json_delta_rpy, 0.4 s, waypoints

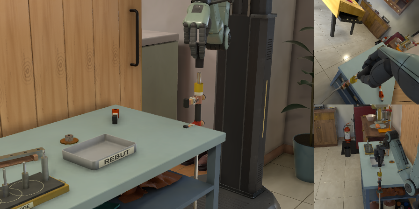R 509 192 247, 0 0 -100, 93 37 0, 19, tips 20 35 148, 31 74 150, 8 74 150, -14 52 67. Camera 1701 1033 482, -73 -63 -28, -65 76 1

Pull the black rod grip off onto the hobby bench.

{"arm": {"position": {"x": 10.5, "y": -0.2, "z": 8.9}, "rotation": {"roll": 0.0, "pitch": 0.1, "yaw": 0.0}, "grip": 0.04, "thumb": {"thumb_x": 2.9, "thumb_y": 28.2, "thumb_z": -9.9}, "index": {"index_x": -2.7, "index_y": -14.5, "index_z": -5.0}, "middle": {"middle_x": -0.6, "middle_y": -13.6, "middle_z": -6.0}, "ring": {"ring_x": 0.0, "ring_y": 0.1, "ring_z": 0.0}}}
